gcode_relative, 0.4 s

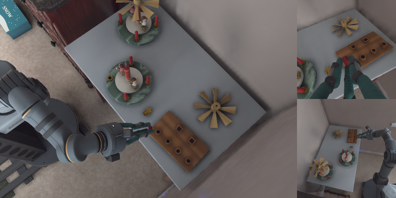R 434 -515 140, 75 -21 -63, 8 -91 40, 17. Camera 323 -652 1051, 20 23 -95, 77 -63 0

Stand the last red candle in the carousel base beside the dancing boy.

G91 G1 X-12.4 Y93.1 Z-0.6 A0.0 B0.0 C12.5 S11.0
